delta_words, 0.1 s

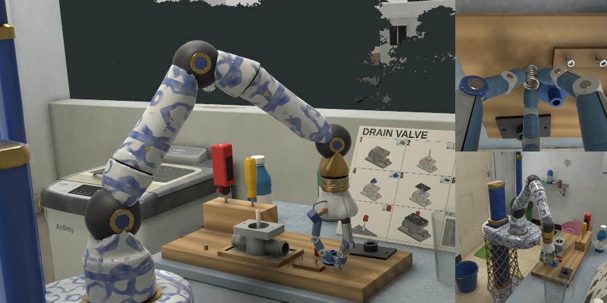R 200 545 1473, 0 100 2, -37 -2 93, 17, tips 0 -16 147, 15 9 147, -14 8 147. Base. Camera 1491, -1 20 98, 100 7 0

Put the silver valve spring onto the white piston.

R right 0 close 16t500501500i499500500m501499500 B500500500
